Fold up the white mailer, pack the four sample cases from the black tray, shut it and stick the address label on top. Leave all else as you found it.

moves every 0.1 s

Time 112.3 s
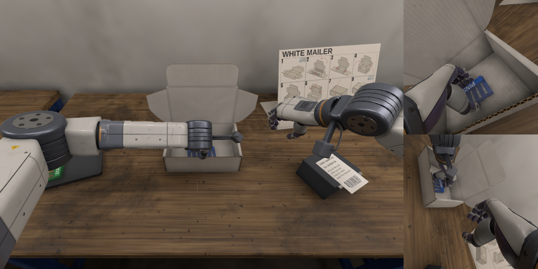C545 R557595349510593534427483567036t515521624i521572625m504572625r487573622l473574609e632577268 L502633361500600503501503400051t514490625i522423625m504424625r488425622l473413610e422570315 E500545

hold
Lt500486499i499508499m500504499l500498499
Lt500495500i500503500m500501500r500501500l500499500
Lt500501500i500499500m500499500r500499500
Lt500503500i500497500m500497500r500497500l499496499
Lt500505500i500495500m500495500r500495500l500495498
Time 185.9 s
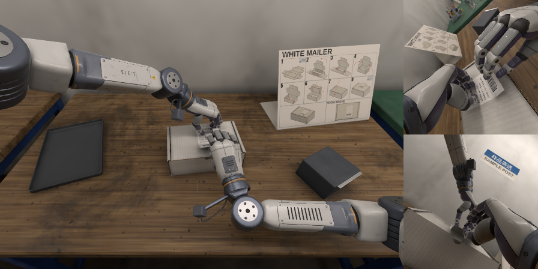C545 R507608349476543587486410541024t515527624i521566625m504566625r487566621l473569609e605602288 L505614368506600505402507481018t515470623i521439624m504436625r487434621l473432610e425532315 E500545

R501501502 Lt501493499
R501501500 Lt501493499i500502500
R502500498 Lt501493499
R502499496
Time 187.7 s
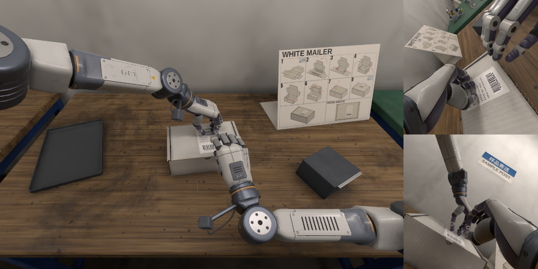C545 R511603341476543587486410541024t515527624i521566625m504566625r487566621l473569609e609601285 L506614368506600505402507481017t515467623i521436625m504435625r487434621l473432610e425532315 E500545

hold
Lt501500501
Lt500505502i500497501m500498501
Lt500506502
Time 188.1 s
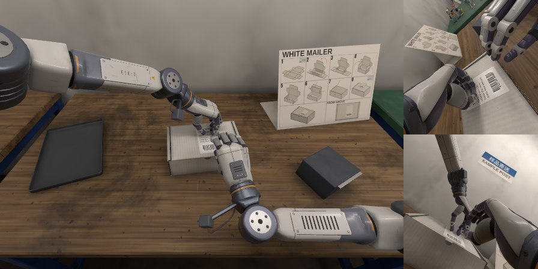C545 R511603341476543587486410541024t515527624i521566625m504566625r487566621l473569609e609601285 L505614368506600505402507481015t515467623i521438625m504436624r487434621l473432610e425532315 E500545

R508497501499503500500t500488500i500512500m500512500r500512500l500512500 L501508500t500507503
R524489498498511500500t500487500i500513500m500513500 L500500501t500508502i500499500
R538481497497516500500r500511500l500511500e511493494 L498495505
R544478498496516499500t500495500e517486493 L497495513t500508502
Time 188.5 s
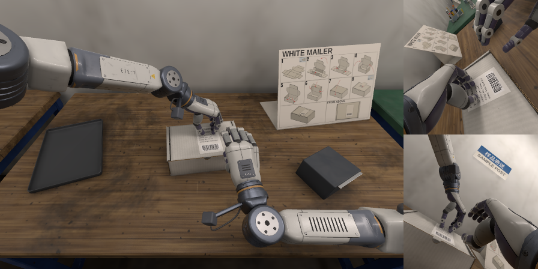C545 R517600340484545588491411544045t515517624i521577625m504577625r487577622l473579609e612600282 L505613367506600505402507482021t515471625i521435626m504435625r487434621l473432610e425531314 E500545

R545478502495512499500e522479490 L497500516t500501500
R546480507493509499500e529472486 L499509511t500498500
R547481511492506500500e532465482 L500511505t500496499
R547481512492505500500 L500510501
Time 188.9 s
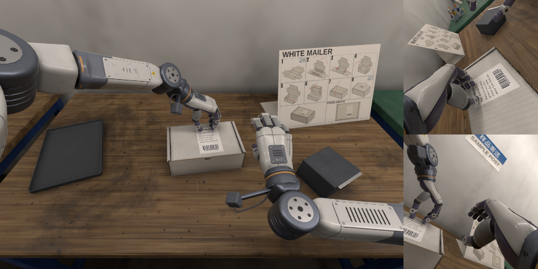C545 R536592341499552585497415552050t515514624i521579625m504579625r487579622l473582609e623589277 L505614372507600505402507481026t516475625i521435626m504435625r487434621l473432610e426534315 E500545

R538486512494504500500 L500507500t499495499
R520493508 L501501498
L502497489t499495499
R500500501 L504496472
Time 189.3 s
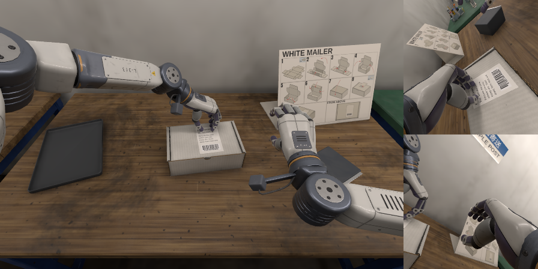C545 R549588344502558581499419558050t515514624i521579625m504579625r487579622l473582609e630580271 L505613371506600504402507481022t515472624i521435626m504435625r487434621l473432610e425533314 E500545

L504500464t500499500
L503509474t500501500
L502513490
L501510499
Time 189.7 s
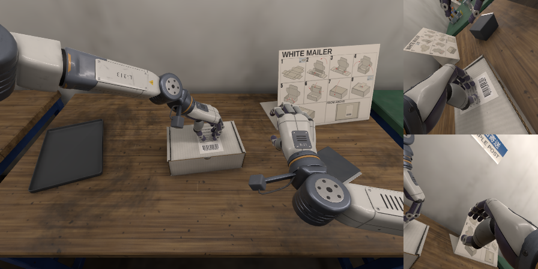C545 R549587345502558582499418558050t515514624i521579625m504579625r487579622l473582609e630581272 L506614361507600505402508481021t514470624i521435626m504435625r487434621l473432610e423528313 E500545

L500506499t501502501
L500499497
L501495491
L503495479t502502501
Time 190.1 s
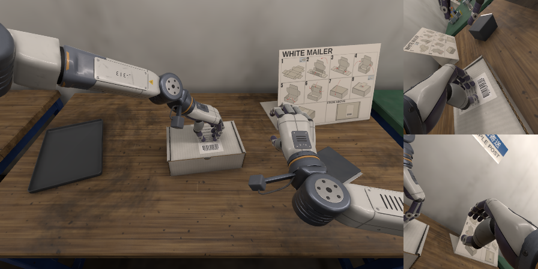C545 R549588345502558581499419558050t515514624i521579625m504579625r487579622l473582609e630581271 L506614359506600505402507481022t515472625i521435626m504435625r487434621l473432610e423526311 E500545

L504500475
L503509482t500499500
L501514493
L500510499
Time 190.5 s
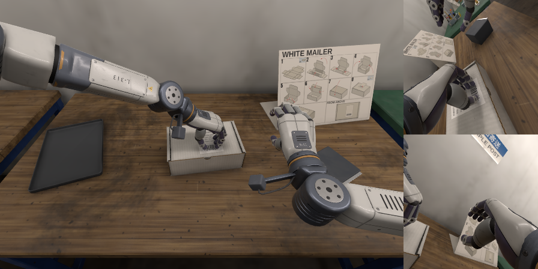C545 R549587345502558582499418558050t515514624i521579625m504579625r487579622l473582609e630581272 L508614352507600505402507481023t515472625i521435626m504435625r487434621l473432610e423523311 E500545

hold
R501502502499500500500
Lt501500500
hold
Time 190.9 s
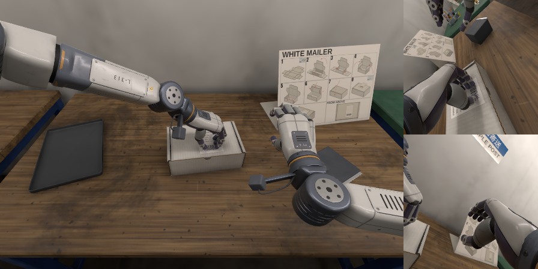C545 R549587345502558581499419558050t515514624i521579625m504579625r487579622l473582609e630580272 L508614352506600505402507481022t514472624i521435626m504435625r487434621l473432610e424523311 E500545

hold
hold
L499490500t501505500i500495500m500495500r500495500l500495500
L495471499t502516500i500486500m500486500r500488500l500487500
L479460498501500495500t501516500r500488500l500487500
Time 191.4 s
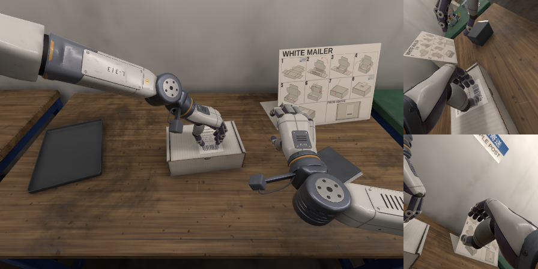C545 R549588344502559581499419559050t515514624i521579625m504579625r487579622l473582609e629580271 L506607351506600505402507481039t516480624i521426626m504426626r487426621l473424610e422520308 E500545

L460464494501500492500t500510500r500491500
L445472492501500491500t499502500l500497499
L440477493501500490500
L440479493502500490500
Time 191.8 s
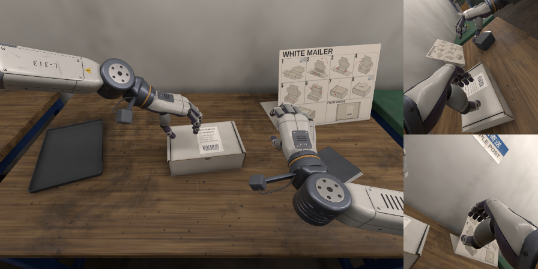C545 R549587345502558581499419558050t515514624i521579625m504579625r487579622l473582609e630580271 L485596348520598507404521482050t515486624i521421626m504421625r487421621l473419609e398521297 E500545

L441480492501500490500
L441479492501501490500
L443481493501501491500
L463489496501500494500
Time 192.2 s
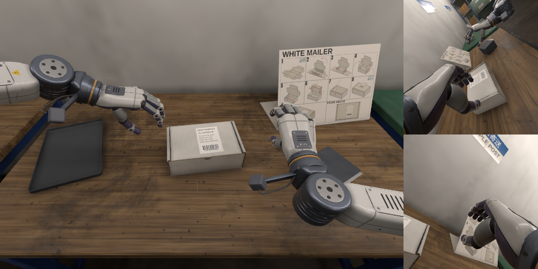C545 R549587345502558581499419558050t515514624i521579625m504579625r487579622l473582609e630580272 L462588345533594510408534483050t515486624i521421626m504421625r487421621l473418609e376531279 E500545

L485496499
hold
hold
hold
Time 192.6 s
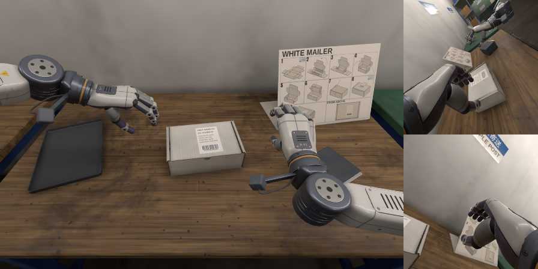C545 R549588345502558581499419558050t515514624i521579625m504579625r487579622l473582609e629580271 L461587345533594510408535482050t515486624i521421626m504421625r487421621l473418609e374533276 E500545

hold
hold
hold
hold
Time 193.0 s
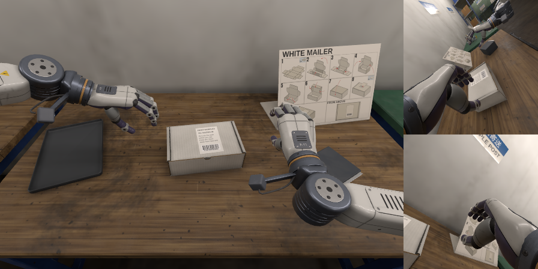C545 R549588345502558581499419558050t515514624i521579625m504579625r487579622l473582609e630580272 L461587345533594510408535482050t515486624i521421626m504421625r487421621l473418609e374533276 E500545

hold
hold
hold
hold
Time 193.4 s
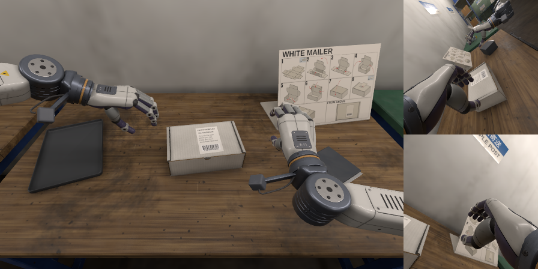C545 R549588345502558581499419558050t515514624i521579625m504579625r487579622l473582609e630580272 L461587345533594510408535482050t515486624i521421626m504421625r487421621l473418609e374533276 E500545

hold
hold
hold
hold
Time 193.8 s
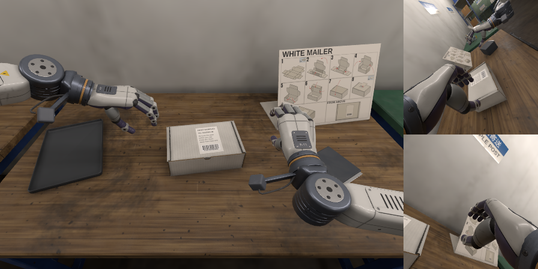C545 R549588345502558581499419558050t515514624i521579625m504579625r487579622l473582609e630580272 L461587345533594510408535482050t515486624i521421626m504421625r487421621l473418609e374533276 E500545

done
